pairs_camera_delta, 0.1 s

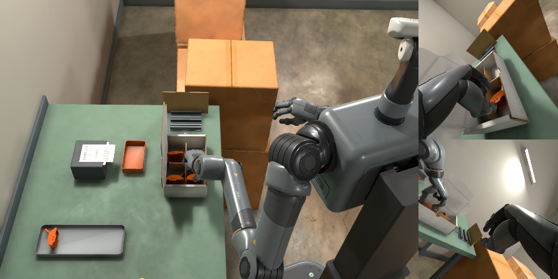R 239 -73 1543, -60 20 77, -71 -57 -41, 14, tips 17 31 124, 25 62 124, 6 62 124, -13 40 67. L -51 111 1553, -23 59 78, 22 81 -54, 31, tips 16 -23 123, 26 -71 125, 6 -71 125, -13 -40 66. Base. Camera 1332, 3 -64 -77

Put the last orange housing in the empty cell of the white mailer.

R: position x=+0 y=+0 z=+0 grip=-1 thumb thumb_x=+0 thumb_y=+0 thumb_z=+0 index index_x=+0 index_y=-1 index_z=+0 middle middle_x=+0 middle_y=+0 middle_z=+0 ring ring_x=+0 ring_y=+0 ring_z=-1 | L: position x=+3 y=-4 z=-23 rotation rx=-2.9 ry=-7.2 rz=-1.3 grip=-1 thumb thumb_x=+0 thumb_y=+0 thumb_z=+0 index index_x=+0 index_y=+0 index_z=+0 middle middle_x=+0 middle_y=+0 middle_z=+0 ring ring_x=+0 ring_y=+0 ring_z=+0 | base forward=+0 left=+0 turn_left=+0.0
